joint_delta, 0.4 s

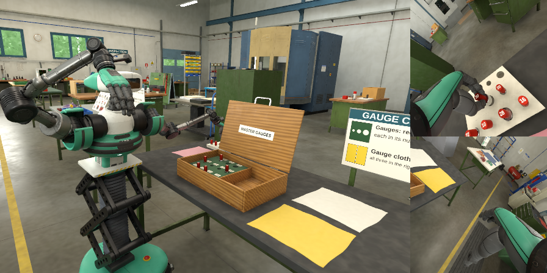R joints 144 52 -88 96 -84 98 -135, 470 -210 441, 0 0 -100, 100 0 0, 96, tips 15 -12 123, 21 106 124, 4 106 125, -13 107 122, -28 104 102. L joints 146 132 -95 77 42 -76 14, 111 840 82, 1 0 -100, -25 -97 0, 10, tips 16 -32 124, 24 -56 125, 7 -59 125, -10 -42 56, -22 -42 51. Torso joints 224. Base. Camera 1242 -667 573, -64 73 -25, 75 66 3

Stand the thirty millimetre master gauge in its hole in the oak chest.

R500501500501500500500500 L484529574630546394456490t501484495i498508497m499508497r500500500l501501501 B500500500
